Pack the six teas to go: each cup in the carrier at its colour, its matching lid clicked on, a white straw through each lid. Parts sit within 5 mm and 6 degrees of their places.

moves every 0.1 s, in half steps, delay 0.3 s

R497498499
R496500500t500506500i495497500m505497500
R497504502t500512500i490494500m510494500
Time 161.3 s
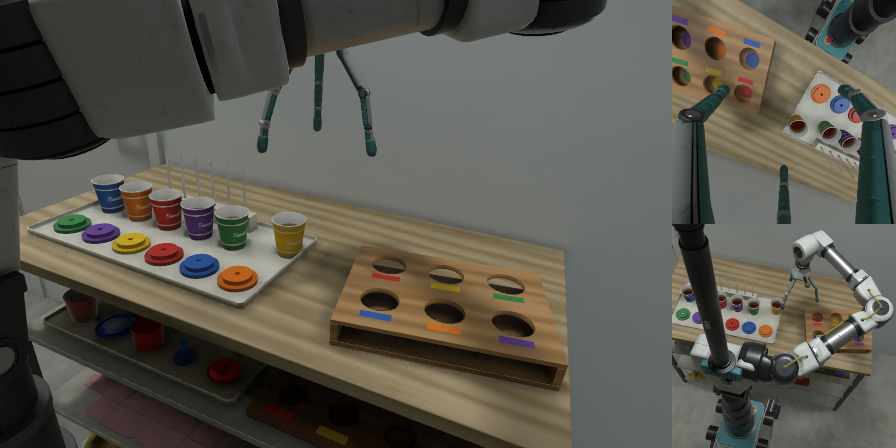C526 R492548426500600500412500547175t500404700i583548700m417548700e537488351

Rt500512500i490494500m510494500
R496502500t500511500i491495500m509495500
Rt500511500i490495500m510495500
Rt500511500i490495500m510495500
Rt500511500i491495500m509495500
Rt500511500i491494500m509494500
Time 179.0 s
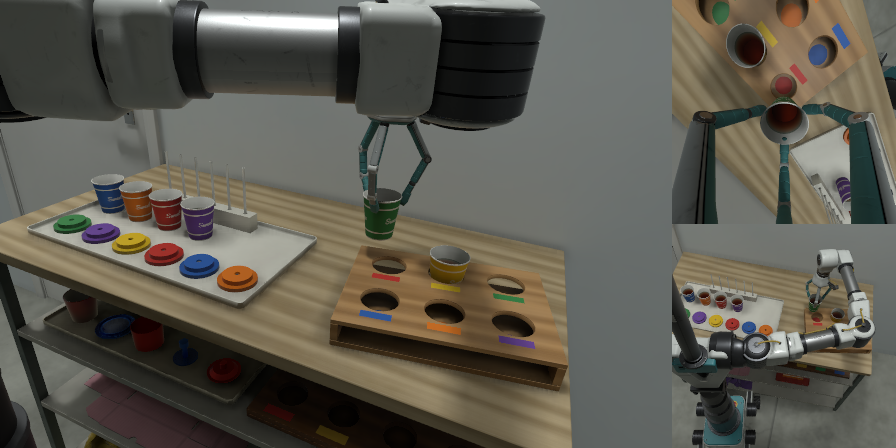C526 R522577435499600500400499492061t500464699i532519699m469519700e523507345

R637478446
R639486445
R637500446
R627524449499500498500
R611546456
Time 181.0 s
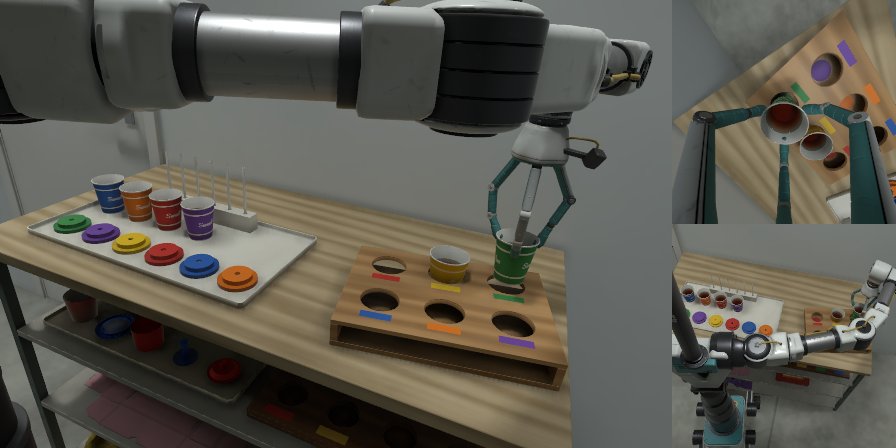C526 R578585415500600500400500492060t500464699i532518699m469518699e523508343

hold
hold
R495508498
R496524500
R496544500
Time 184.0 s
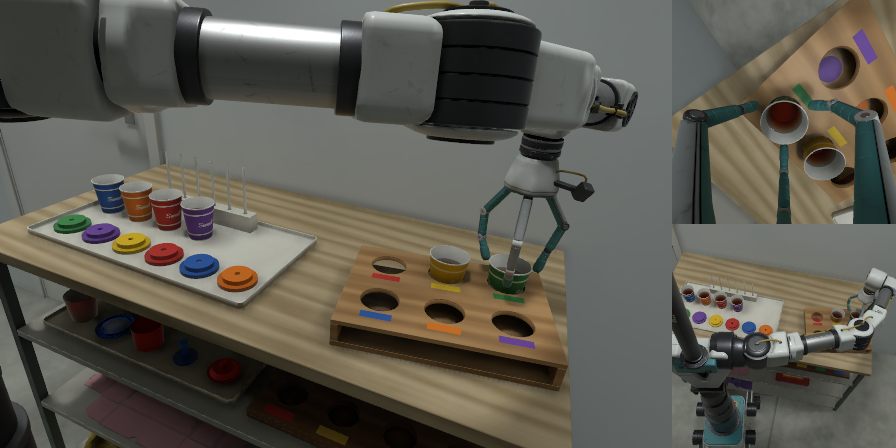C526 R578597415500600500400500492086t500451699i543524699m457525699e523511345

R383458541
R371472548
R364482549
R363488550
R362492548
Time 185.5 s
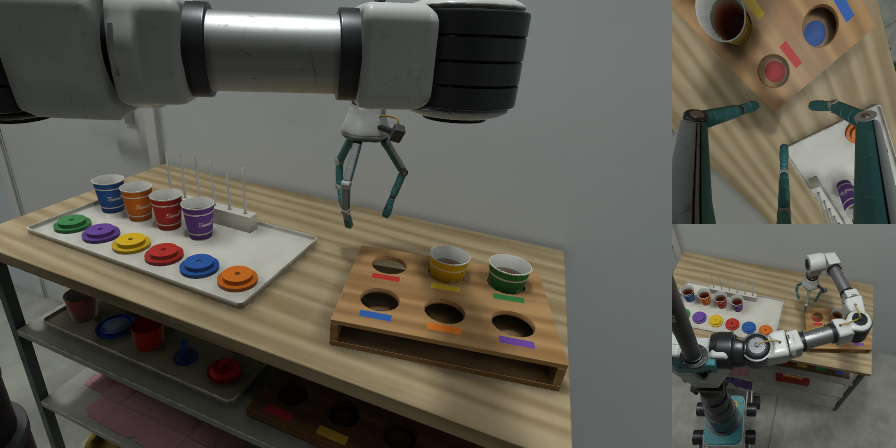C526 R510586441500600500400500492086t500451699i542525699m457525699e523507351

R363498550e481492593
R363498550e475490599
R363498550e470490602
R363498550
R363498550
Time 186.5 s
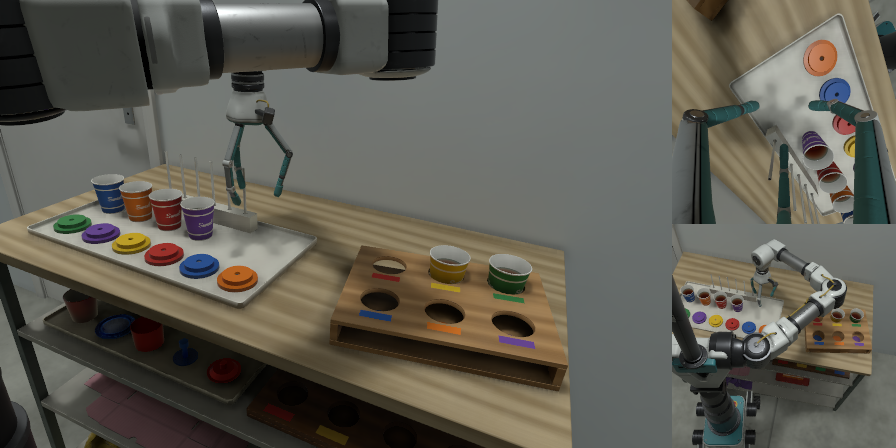C526 R456586461500600500400500492086t500451699i542525699m457525699e512505391

R388514538
R413520528
R445518517
R471514509
hold
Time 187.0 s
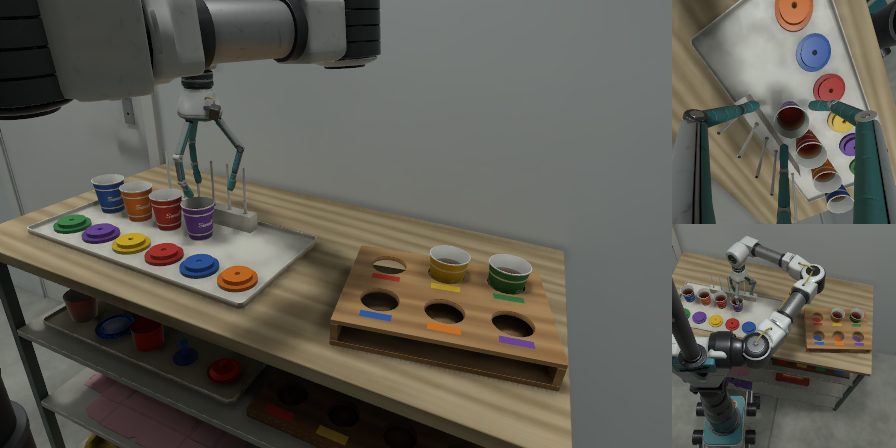C526 R431588470500600499400500492086t500451699i542525699m457525699e498505411

hold
hold
R499500498
hold
hold
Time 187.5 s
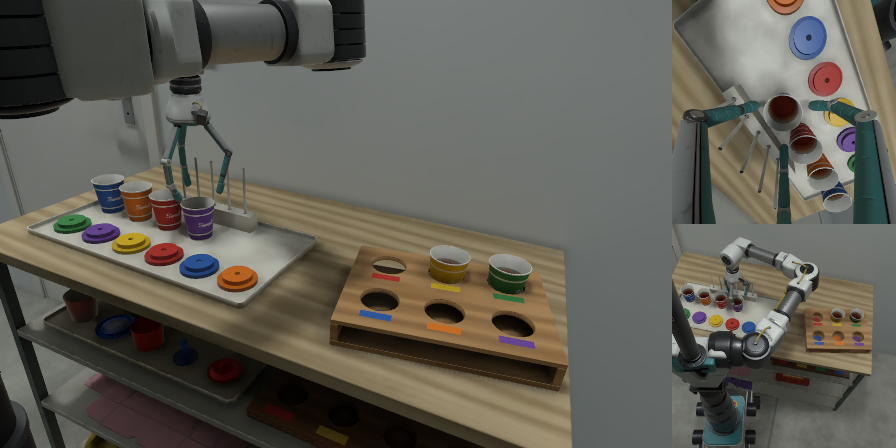C526 R426590472500600500400500492086t500451699i542525699m457525699e494506416

hold
hold
R499498498
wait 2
R499520498t500505500i496497500m504497500
R499538498
R498552497t500505500i496497500m504497500
R499550498t500505500i496498500m504498500
R496538497t500505500i495498500m504498500
R499522498t500505500m504498500
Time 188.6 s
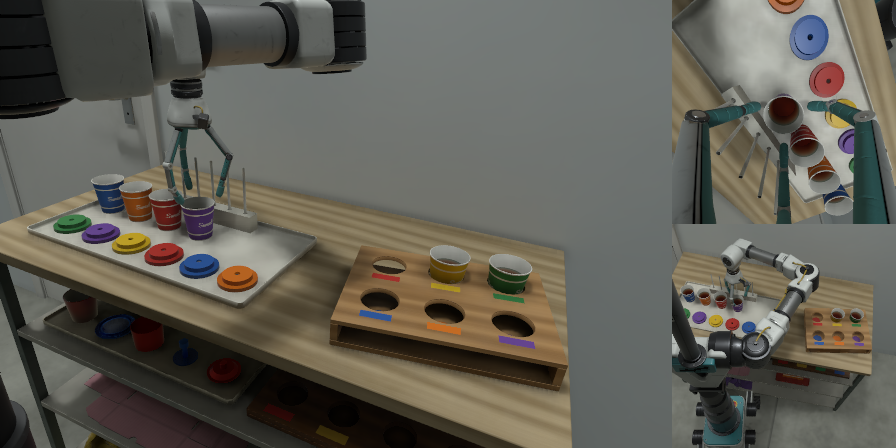C526 R426593472500600500400500492079t500455699i540523699m460523699e494508416

R497510499t500505500i496498500m504498500
Rt500504500i496497500m504498500
R497502499t500504500i496497500m504498500
R497498499t500500501i499500500m501500500
R498484497t500504499i494497499m506497499
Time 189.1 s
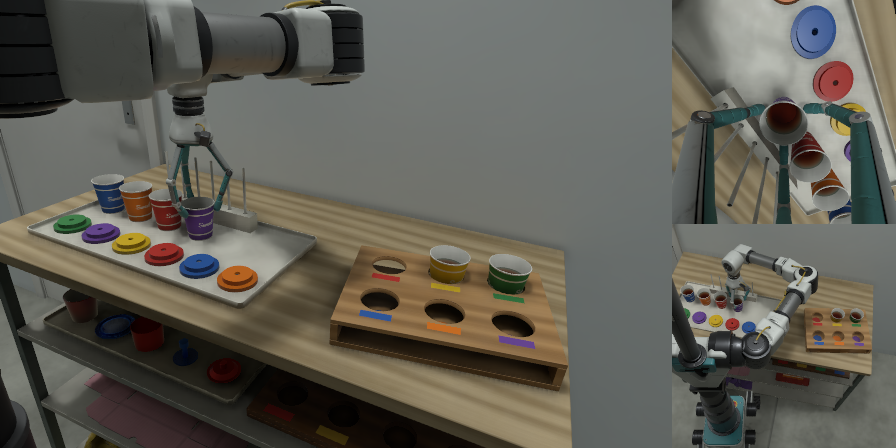C526 R426601472500600500400500492066t500462699i534520700m465520699e494511416

R503464494t500507498i490495498m509495498
R527450475t500507498
R554444453t500507499i490494498m509494498
R581448432e573472413
R599456419e582478392
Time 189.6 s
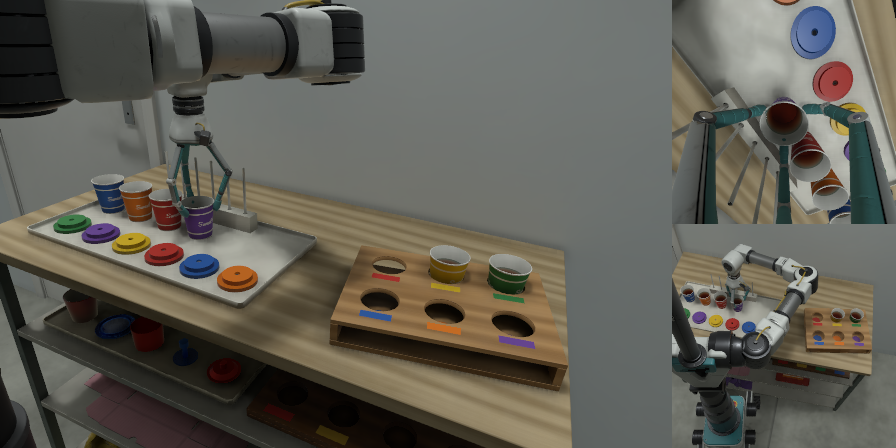C526 R426599471500600500400500492062t500464699i532519700m467519699e494511416

R607464412500500500500e581482379
R609472409e574490371
R611476408
R611478408
R611480408
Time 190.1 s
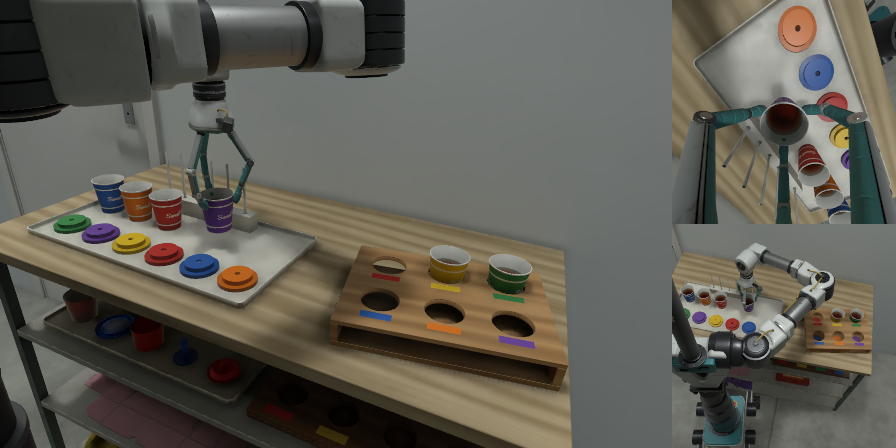C526 R442590460500600501400500492061t500464699i531519699m467519699e507506400

R611482408
R611482408
R611484408
R611484408
R611486408
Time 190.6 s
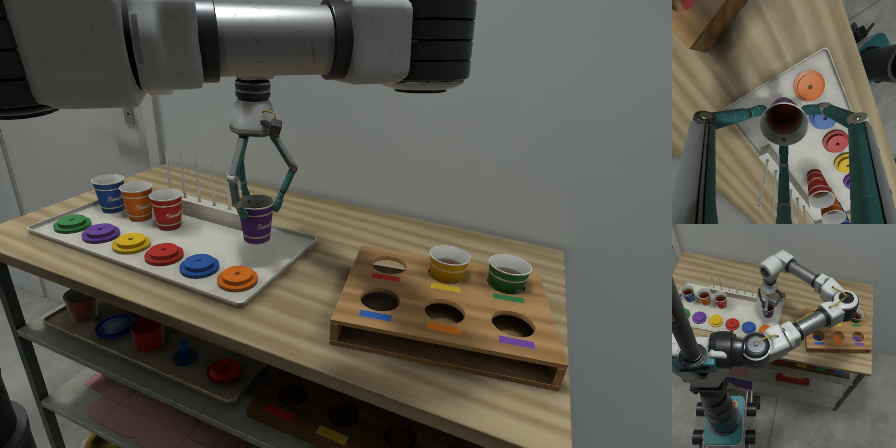C526 R465586442499600501400499492060t500464699i531519699m467519699e520506372

R611486408
R614488408
R614488408e480518367
R614490408i493494498m509495499e472520376
R607492410
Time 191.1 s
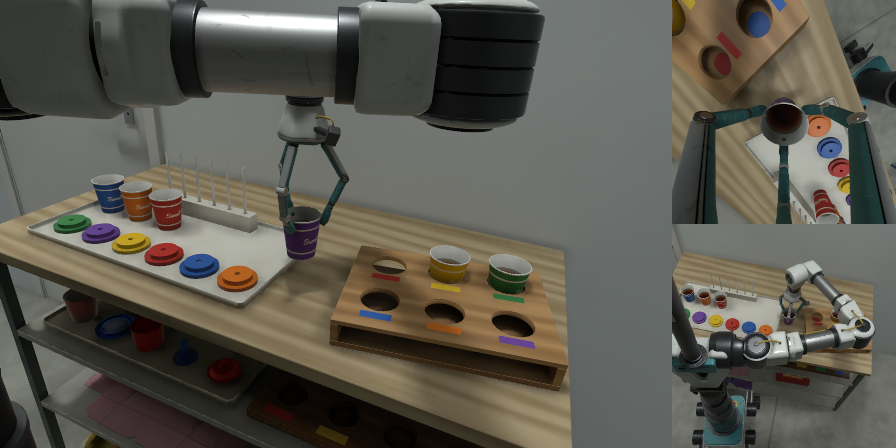C526 R486584426499600501400499492060t500464699i531518699m467518699e523508342

R603496414
R586502429
R565510445
R539512467
R518512483
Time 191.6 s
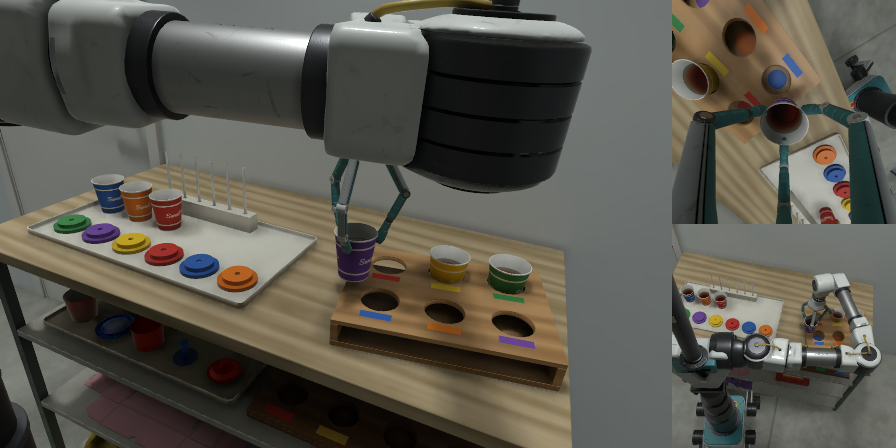C526 R509583408499600500400499492060t500464699i532518699m468519699e518511317

hold
Ri492495498m507494498
Re499512494
hold
hold
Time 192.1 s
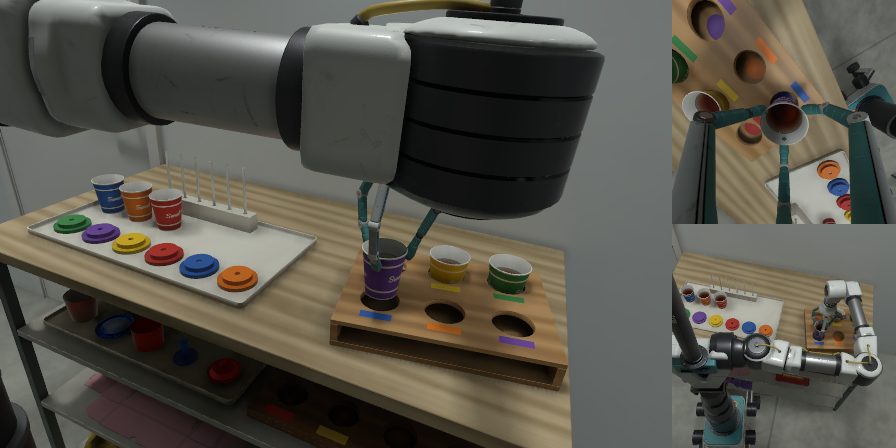C526 R520585400500600500400500492060t500464699i532518699m468519699e516511310

hold
hold
hold
hold
hold
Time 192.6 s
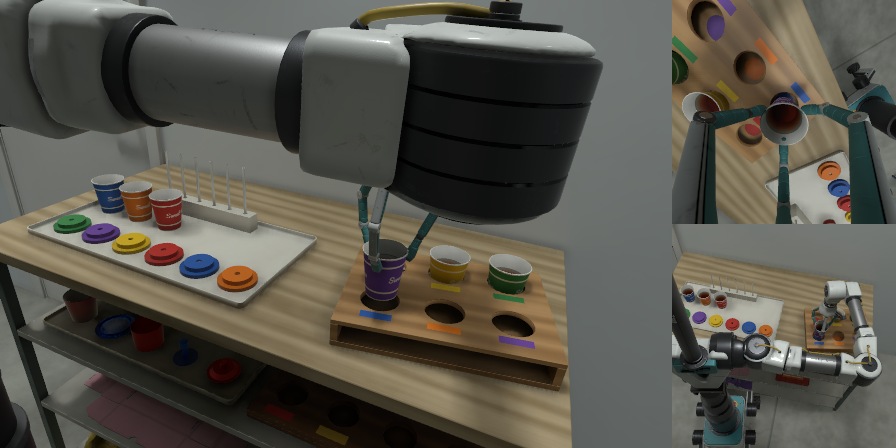C526 R521585400500600500400500492060t500464699i531518699m468518699e516512310

hold
hold
R497508499
R497524499
R496542497
R496554497
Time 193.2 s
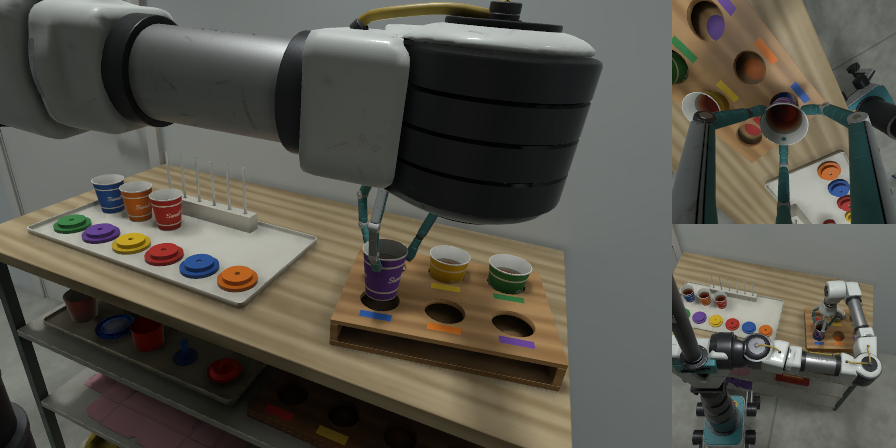C526 R521585400500600500400500492060t500464699i531518699m468518699e516512310

R496556497
R497550499
R497534499
R497522499
Ri493494499m507495499
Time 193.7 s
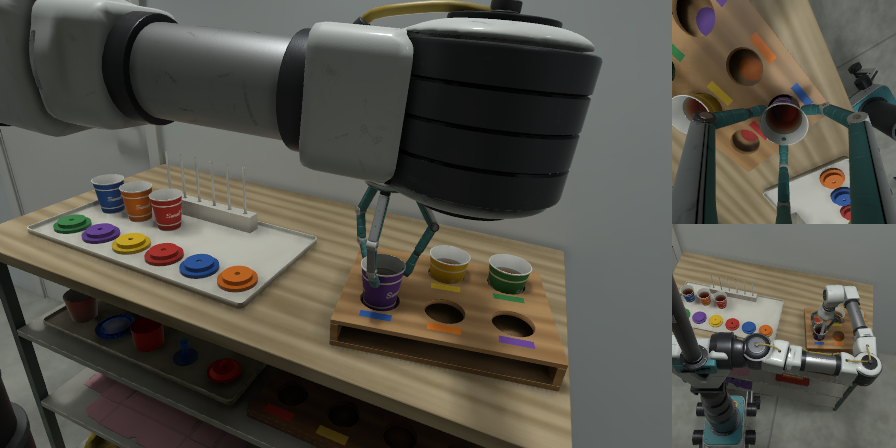C526 R520594399500600500400500492060t500464699i531518699m468518699e516512311

hold
hold
Rt500505499i495496499m505496499
Rt500502500i498499500m502499500
Rt500499500i500501500m500501500
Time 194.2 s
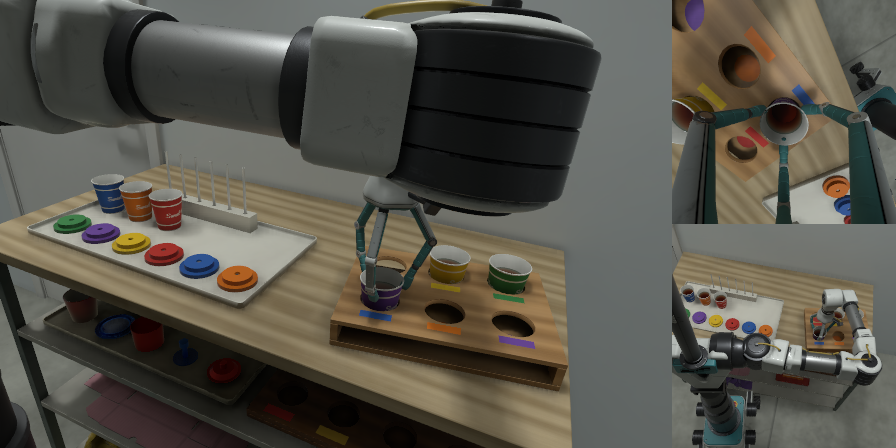C526 R520599400500600500400500492060t500464699i531518699m468518699e516511312

Rt500499500i501501500m499501500
R497496499t500498500i501501500m499501500
Rt500498500i502501500m498501500
Rt500495500i505503500m496503500
Rt500490500i509506500m491505500
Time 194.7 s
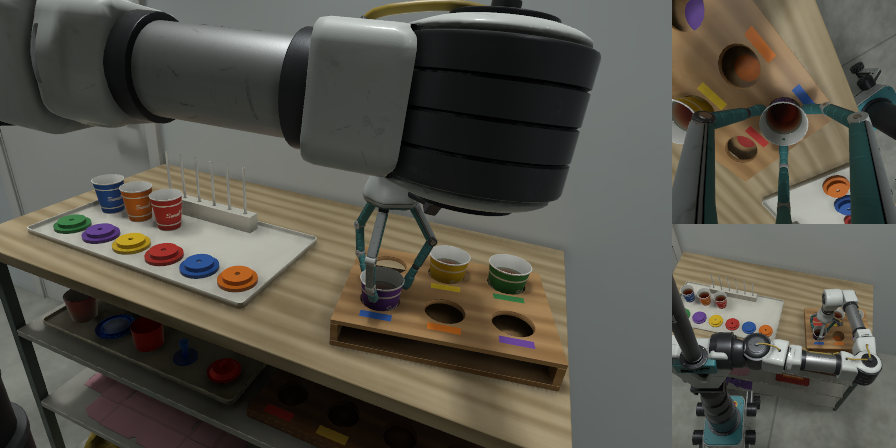C526 R520599400500600500400500492063t500462699i533518699m467519699e516512312

hold
Rm495503500
hold
hold
hold
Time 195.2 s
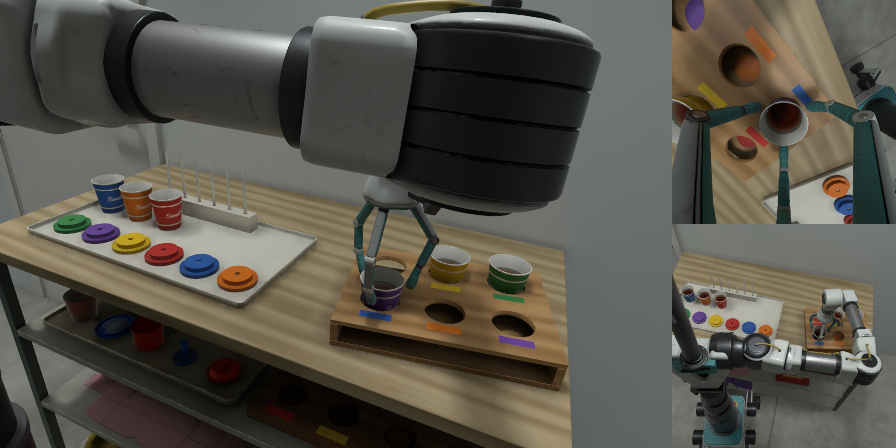C526 R520599400500600500400500492082t500452699i541524699m459523699e516511312

R496478497
R492458502
R472438516
R446432535
R418442558
R398458571
R386474578
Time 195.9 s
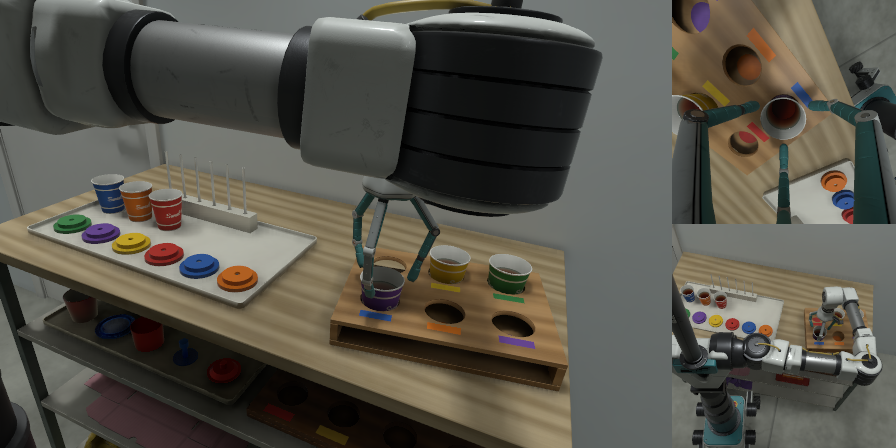C526 R519594400500600500400500492085t500451699i542524699m457524699e516511311

R380484581
R380492584e524490615
R378494585
R378496585
R379498582
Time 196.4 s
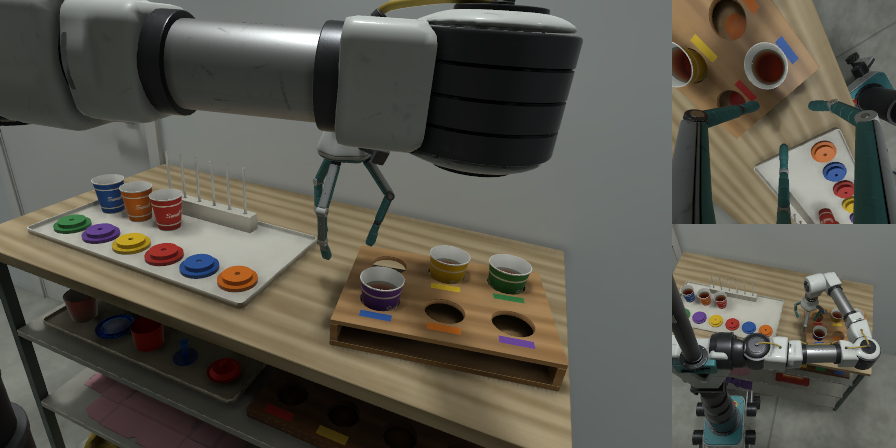C526 R501586414500600500400500492085t500451699i542524699m457524699e521510327

R380500584
R380498584
R378498585e476466644
R378498585e466462643
R380496584e457462639
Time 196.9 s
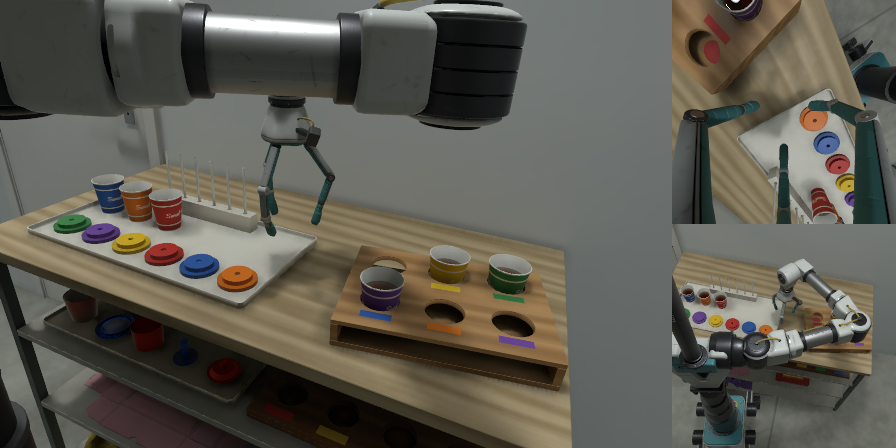C526 R477586431500600500400500492085t500451699i542524699m457524699e523509355

R380498581e448482635
R380498581e438488631
R380498584
R380498584
R379500582
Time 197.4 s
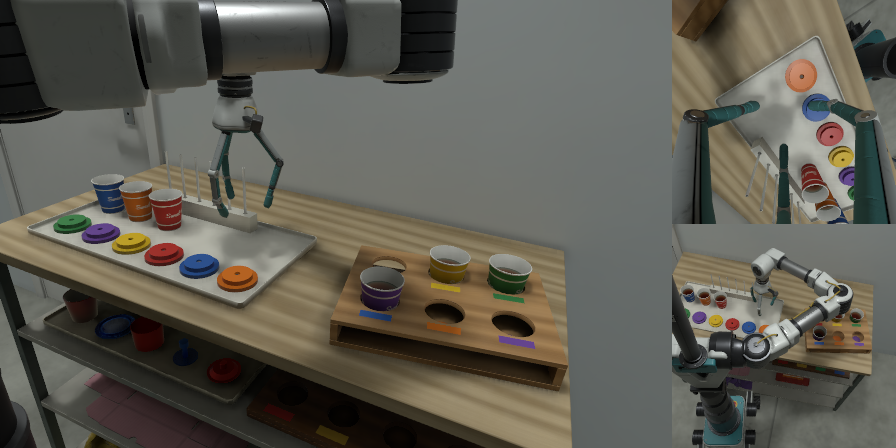C526 R455586446500600500400500492085t500451699i542524699m457524699e515504386

R379500582
R380500584
R380504584
R384508579e403504584
R400514568e411508571
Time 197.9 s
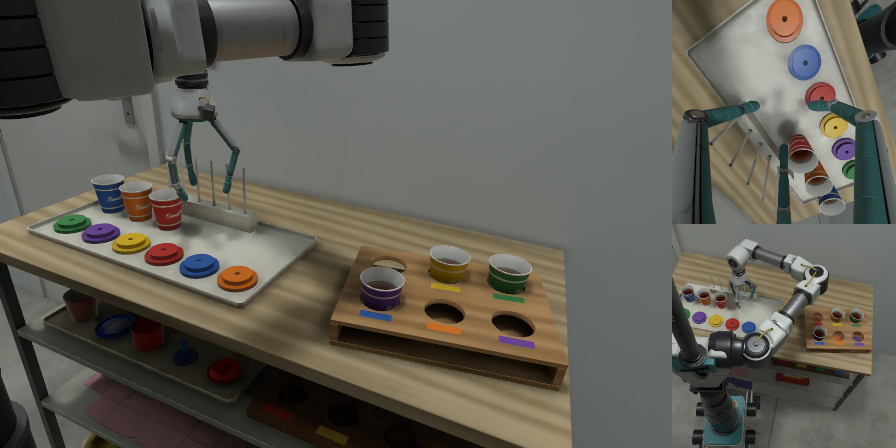C526 R429586464500600499400500492085t500451699i542524699m457524699e498503411

R421518551
R451518532
R476516514
R490510503
hold
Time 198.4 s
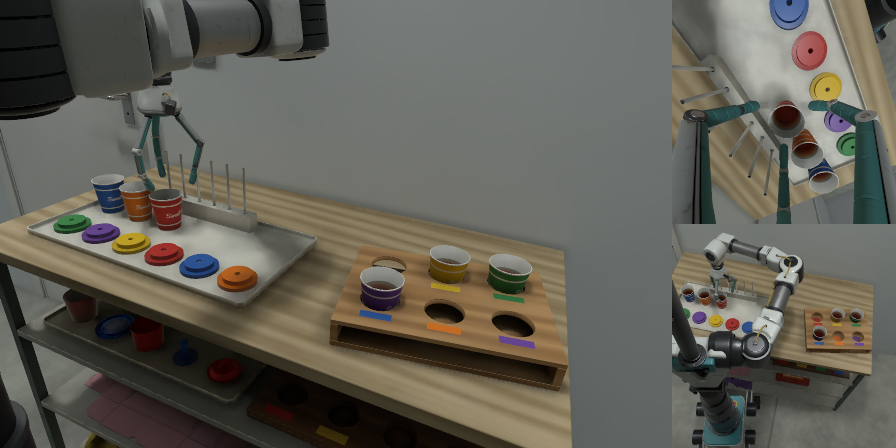C526 R408588479500600499400500492085t500451699i542524699m457524699e479505428

hold
hold
hold
hold
hold
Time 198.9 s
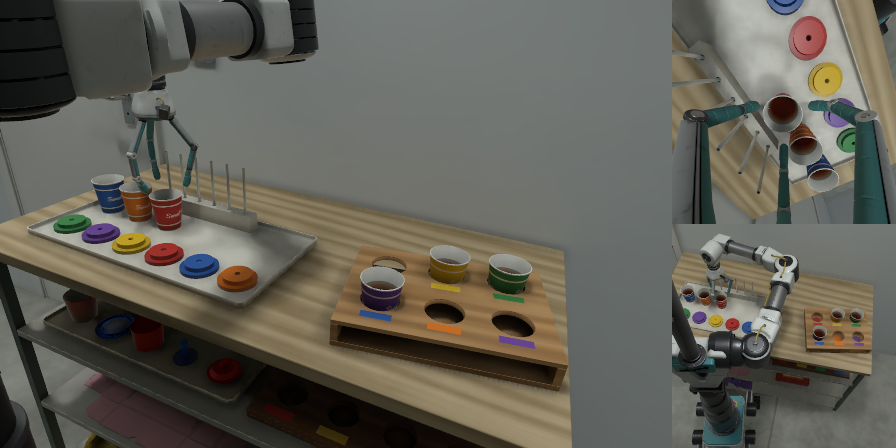C526 R405591481500600500400500492085t500451699i542524699m457524699e476506430

R499498498
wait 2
R499518498t500505500i496497500m505498500
R500538500
R500552500t500505500i496497500m504498500
R498550501t500505500i496498500m504497500
R497536499t500505500i496498500m504497500
Rt500505500i496498500m504497500
R497508499t500505500i496498500m504498500
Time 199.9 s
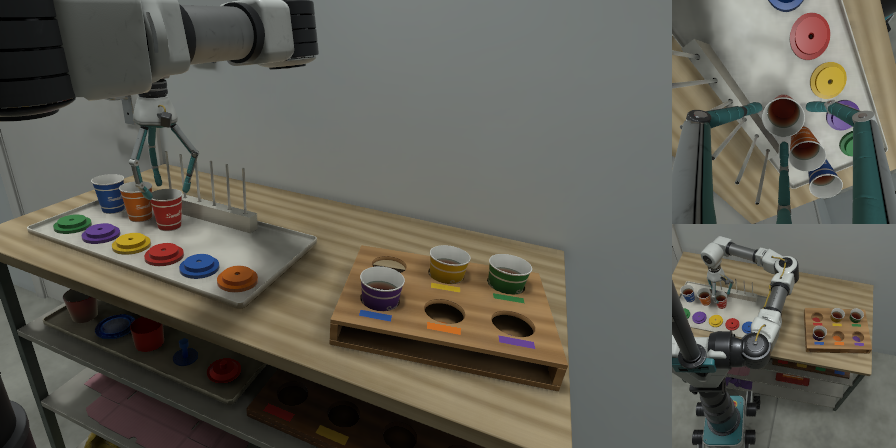C526 R405596481500600500400500492076t500456699i539522699m462522699e476509430

R497504499t500504500i496498500m504498500
Rt500500501i496498500m504498500
R498500497t500502500i497499500m503499500
R501482497t500507499i492496499m507496499
R506464494t500509498i492495498m509495498
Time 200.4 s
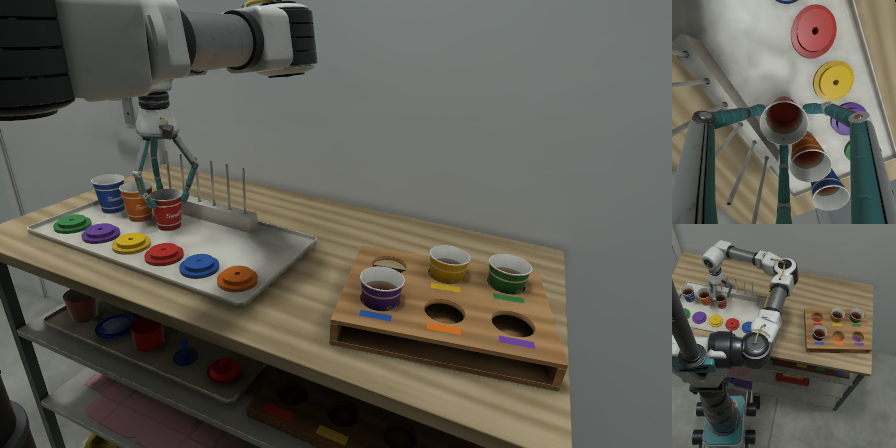C526 R405600482500600500400500492065t500462699i534519699m466519699e476511430

R534450483i491494498m510494498
R566446467
R599450451
R617458443
R626466438
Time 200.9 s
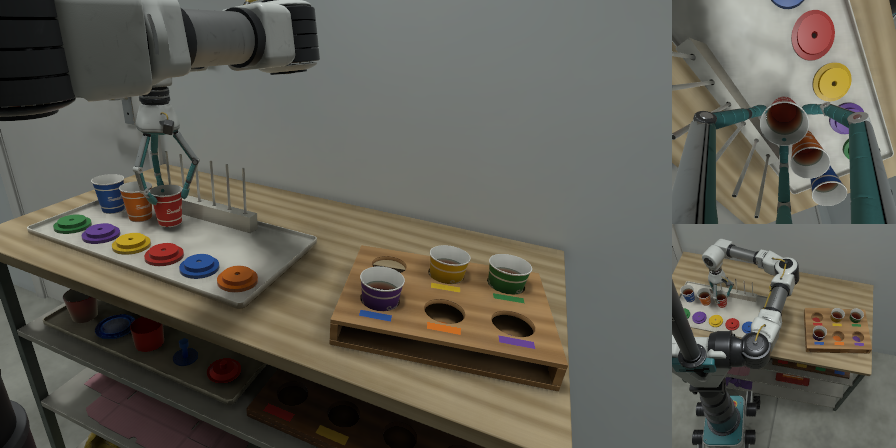C526 R407597481500600500400500492061t500464699i532519699m467519699e478509429

R629472436e594486401
R631476435e592486391
R631480435e584492388
R631482435e578498382
R632482437e570498380
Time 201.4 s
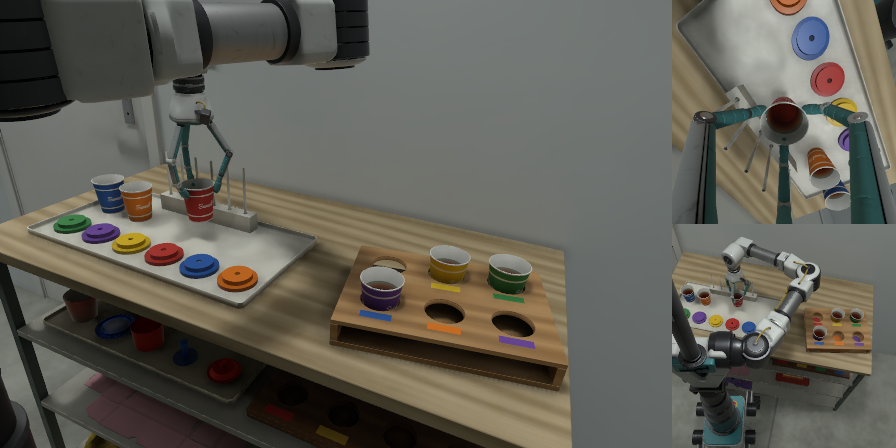C526 R430589471499600501400499492061t500464699i532519699m468519699e497505413

R632482437
R631484435
R631486435
R633486434
R634486436
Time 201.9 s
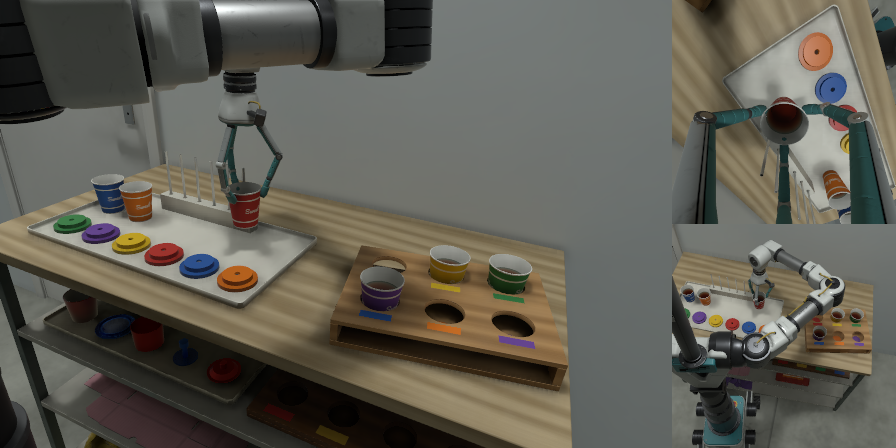C526 R457586459499600501400499492060t500464699i532519699m468519699e513504390

R632486437
R632488437
R633490434
R633490434
R633490434
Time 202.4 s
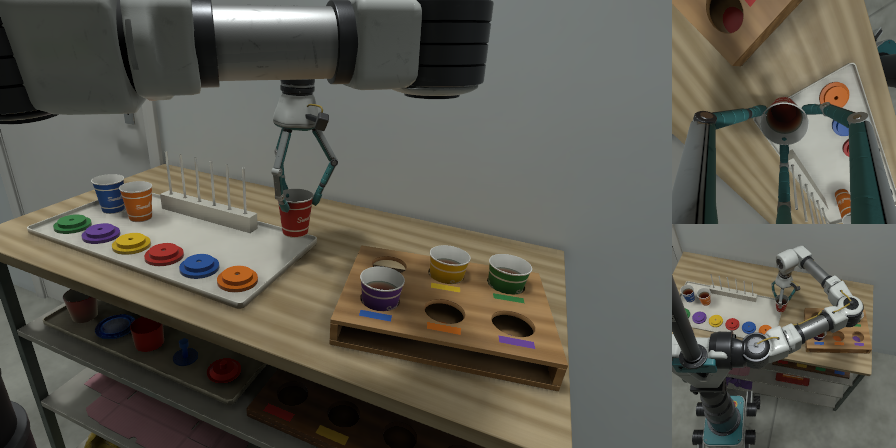C526 R484584447499600501400499492060t500464699i532519699m468519699e521506365

R629492436i492494498m507494498
R622498440
R603504451
R579508460
R548510475
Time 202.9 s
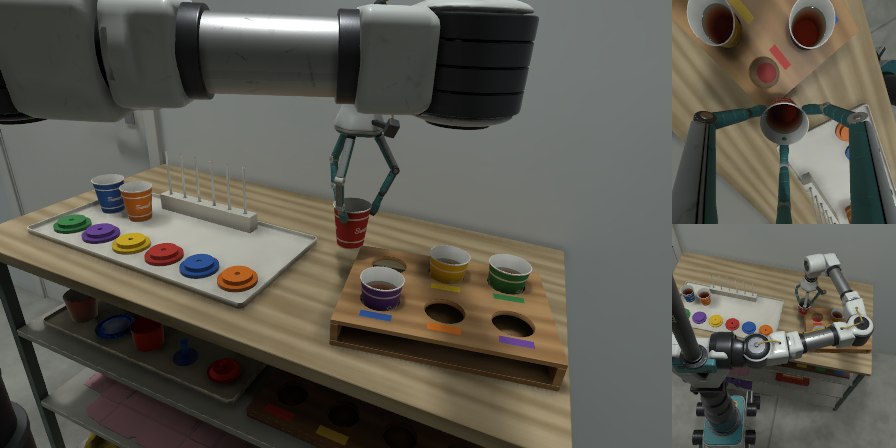C526 R511583435499600500400499492060t500464699i532518699m468518699e523508346

R523510487
hold
R499502498
Ri493494499
hold
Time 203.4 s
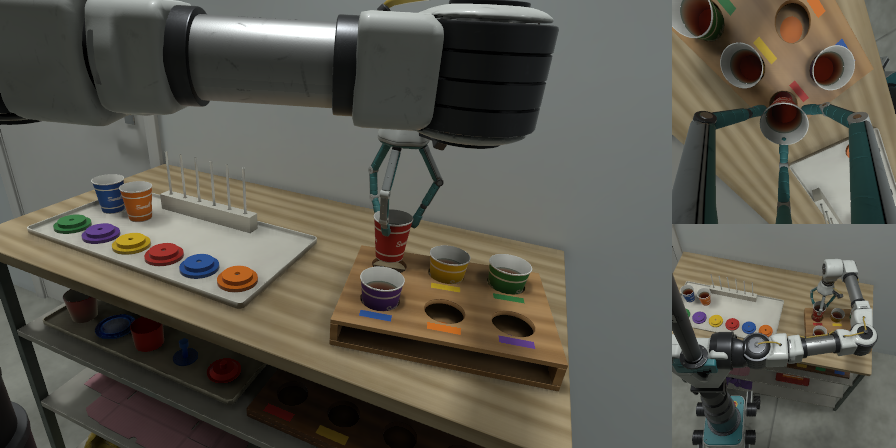C526 R527585427499600500400499492060t500464699i532518699m468518699e522509338

hold
R496510497
R496524497
R496542497
R497554499
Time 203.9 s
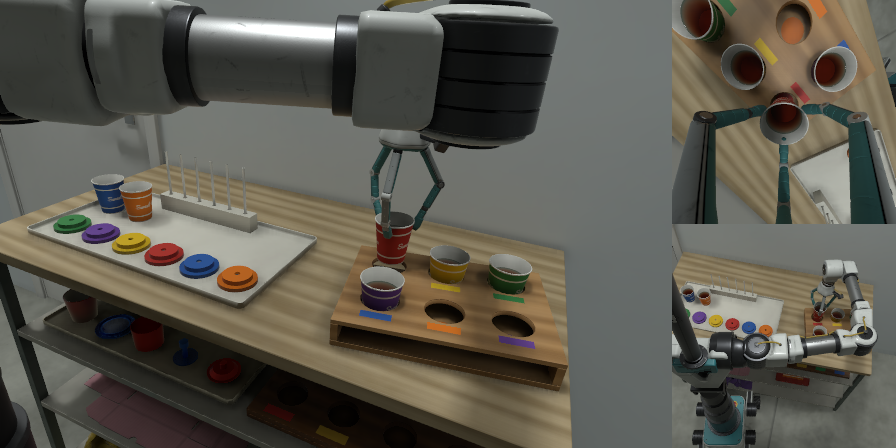C526 R528585427500600500400500492060t500464699i532518699m468518699e522509338

R497554499
R497548499
R496534497
R496522497
hold
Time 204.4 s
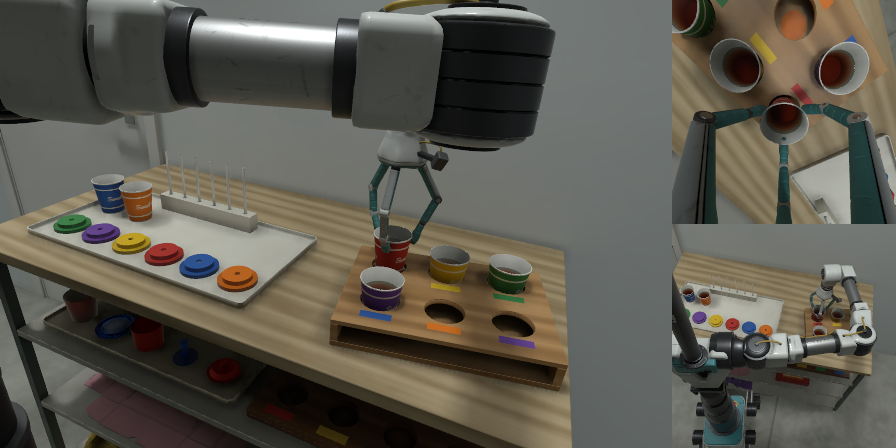C526 R527594427500600500400500492060t500464699i532518699m468518699e523510339

hold
hold
Rt500505499i495495499m505496499
Rt500502500i498499500m502499500
Rt500499500i500501500m500501500
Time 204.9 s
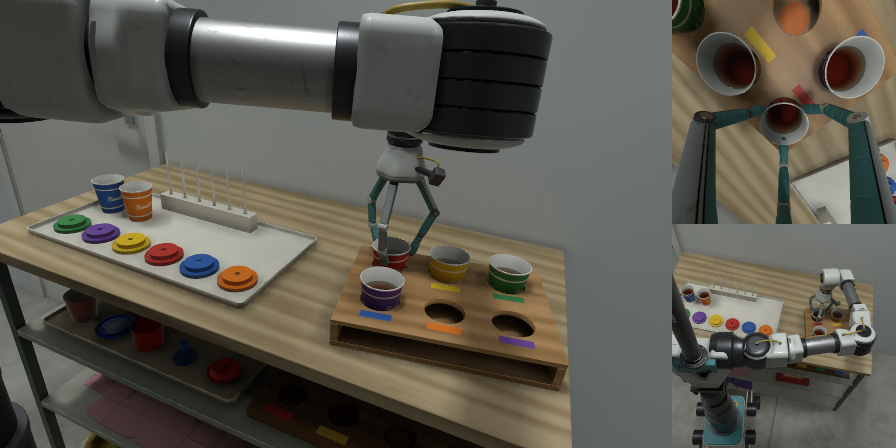C526 R527599427500600500400500492060t500464699i532518699m468518699e523511339

Rt500499500i501501500m499501500
Rt500498500i502501500m498501500
R497496499t500498500i502501500m498501500
Rt500495500i505503500m495503500
Rt500490500i509506500m491505500
